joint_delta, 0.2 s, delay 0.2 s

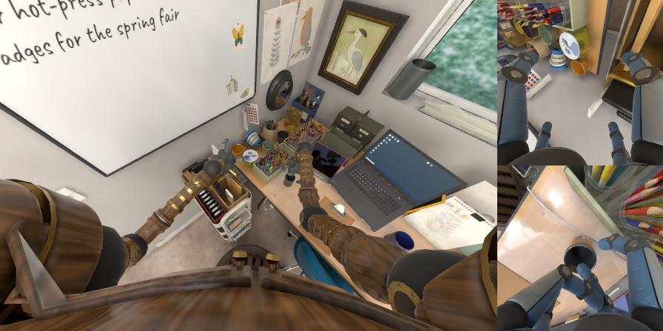R joints -3 22 8 64 0 -89 41, 683 -244 107, -6 5 -100, 71 -70 -8, 0, tips 0 34 119, 60 0 179, 0 4 169, -60 0 179. L joints 86 28 -116 113 1 -61 49, 671 171 285, 70 -8 -71, -71 -15 -69, 195, tips 0 110 179, 110 0 179, 0 -110 179, -110 0 179. Torso joints 634. Camera 106 6 1115, 53 4 -85, 8 -100 0

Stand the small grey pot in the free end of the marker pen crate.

R502502500470500533498500t500501502i500500500m500490494r500500500
